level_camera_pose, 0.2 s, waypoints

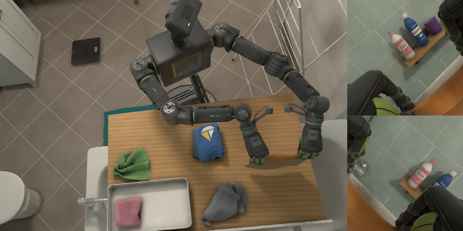R 237 1138 252, 14 93 -35, 33 -38 -87, 0, tips 13 40 125, 22 50 126, 3 52 126, -13 47 122, -28 49 109. L 395 1140 265, -7 93 -36, 18 37 91, 0, tips 16 -37 125, 22 -53 126, 8 -52 126, -13 -47 122, -28 -49 109. Base. Camera 2248, -10 92 38, 99 11 0
R559785313514593465533462413000t500500500i500500500m500500500r500500500l500500500 L599785316493593464518537591000t500500500i500500500m500500500r500500500l500500500 B500500500

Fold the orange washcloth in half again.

R559790313514592463532461414000t508540477i497477488m502487494r500501500 L599790316493592462518539590000t504458476i497527487m497512494r500499500l500499500
